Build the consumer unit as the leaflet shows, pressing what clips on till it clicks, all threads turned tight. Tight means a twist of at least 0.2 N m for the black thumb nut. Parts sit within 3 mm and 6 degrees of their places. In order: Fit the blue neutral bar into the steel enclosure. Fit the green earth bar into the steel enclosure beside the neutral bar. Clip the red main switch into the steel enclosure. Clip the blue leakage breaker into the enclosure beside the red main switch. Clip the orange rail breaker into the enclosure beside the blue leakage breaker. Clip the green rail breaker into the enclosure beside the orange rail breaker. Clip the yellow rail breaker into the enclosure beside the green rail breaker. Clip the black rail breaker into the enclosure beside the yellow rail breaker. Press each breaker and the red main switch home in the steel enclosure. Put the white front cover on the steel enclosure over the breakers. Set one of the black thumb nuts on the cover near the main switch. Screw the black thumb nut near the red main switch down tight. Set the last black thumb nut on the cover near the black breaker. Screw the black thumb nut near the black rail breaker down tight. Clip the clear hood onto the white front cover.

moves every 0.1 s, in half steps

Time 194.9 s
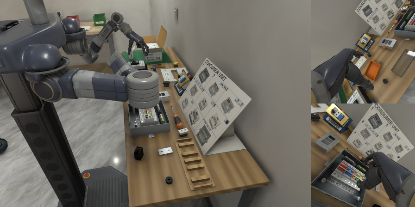C534 R485627448500600500597500523038t511509624i520579624m506546563r489543556l478542551e488570372 L468608553500600500403500526096t515512623i523395625m506394626r490460566l479461560e388609557

R516476396500488500500e447482358
R518478395500488500500e425484354
R516480396500488500500e404488358
R516478396500488500500e385488372
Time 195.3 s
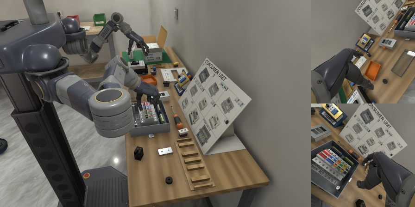C534 R489622425500600500595500532038t511509624i520579624m506546563r489543556l478542551e472566341 L468608553500600500403500526096t515512623i523395625m506394626r490460566l479461560e388609557

R518478395500488500500e368490386
R518480395500488500500e360494407
R519478394500488500500
R519478394500488500500
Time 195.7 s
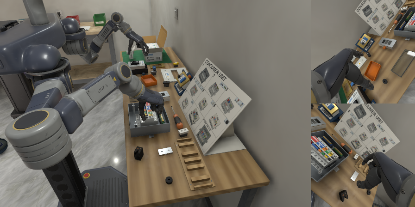C534 R494617403500600500591500541038t511509624i520579624m506546563r489543556l478542551e442565320 L468608553500600500403500526096t515512623i523395625m506394626r490460566l479461560e389609557

R518478395500488500500
R518478395500488500500e398512482
R518478395499488498500e417516492
R516480396499488498500e436522497 Le500500500
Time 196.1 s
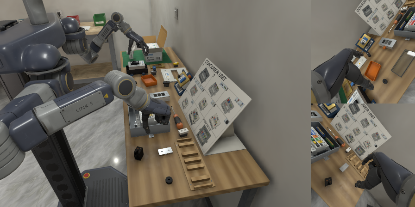C534 R498613383501600501588499548038t511509624i520579624m506546563r489543556l478542551e418568315 L468608553500600500403500526096t515512623i523395625m506394626r490460566l479461560e389609557

R516480399498486501500e456524498
R516480405498488501500e473520499
R514484415500490500500e486512502
R511486436499492498500
